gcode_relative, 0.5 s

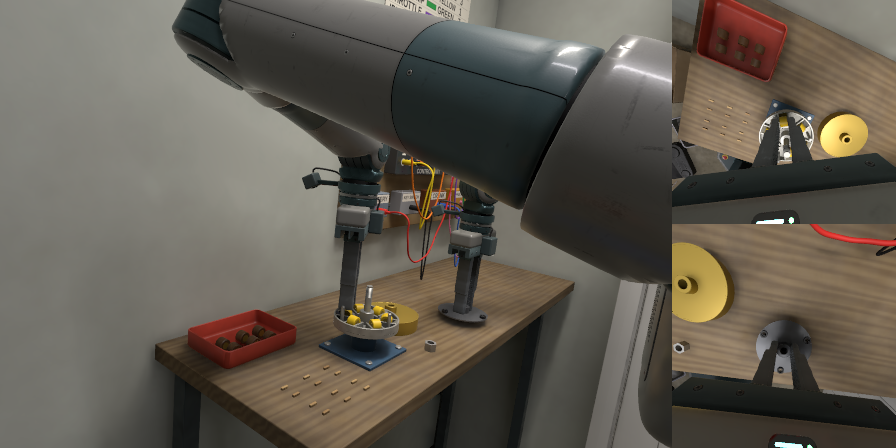R 467 -374 30, 0 0 -100, -3 -100 0, 24. L 554 -67 86, 0 0 -100, 48 -88 0, 17. Base. Camera 125 545 349, 60 -78 -18, -78 -62 9

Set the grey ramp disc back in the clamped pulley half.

T1 G91 G1 X5.5 Y29.7 Z94.4 A0.0 B0.0 C0.0 S0.0
T2 G91 G1 X-9.4 Y56.2 Z58.5 A-0.1 B0.0 C-5.4 S69.3
